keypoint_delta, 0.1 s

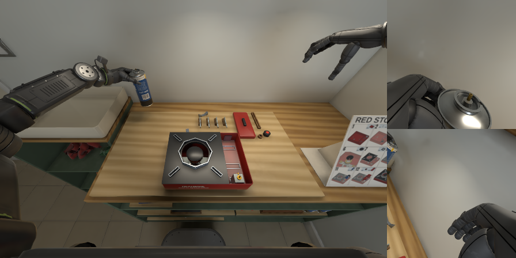R 359 157 389, -16 95 26, -50 -31 81, 71, tips 6 -12 102, 17 71 105, 3 73 105, -11 77 102, -23 76 91. L -256 289 575, 83 50 23, 27 0 -96, 61, tips 11 -1 106, 17 -74 106, 3 -75 105, -10 -73 102, -23 -73 92. Base. Head 0 48. Camera 564, 0 74 67, 100 0 0

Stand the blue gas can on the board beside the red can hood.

R500500500497499503502501496t500500500i500500500m500500500r500500500l500500500 L563498482495500498514500472t503473500i501515499m500509499r501505500 B500500500
